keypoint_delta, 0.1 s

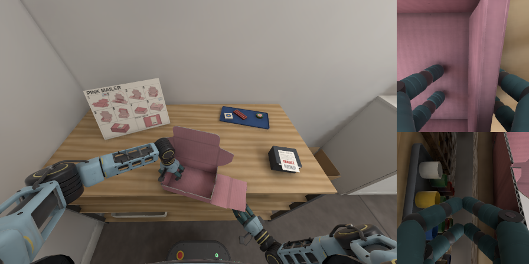R 181 731 187, -55 8 83, -4 -100 7, 0, tips 18 -7 130, 19 6 131, -19 8 131, -19 -5 130. L -130 670 316, 1 100 0, -96 1 28, 47, tips 18 33 131, 19 -29 130, -19 -30 130, -19 33 131. Base. Head 0 48. Camera 1487, 0 74 67, 100 0 0

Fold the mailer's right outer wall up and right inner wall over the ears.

R502480500499501500499501500t500493501i500506500m500505500r500494501 L502506499487499503508501497t500500499i500490502m500493502r500500500 B500500500
